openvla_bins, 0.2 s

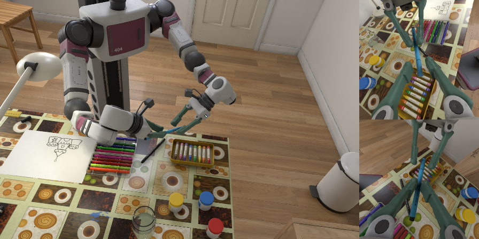R -68 44 942, 61 25 75, 47 66 -59, 9. L -6 26 971, -74 66 15, -46 -66 59, 30. Camera 1591, 10 -70 -70

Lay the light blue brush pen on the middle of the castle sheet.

128 128 128 128 128 128 0 128 128 128 128 128 128 0
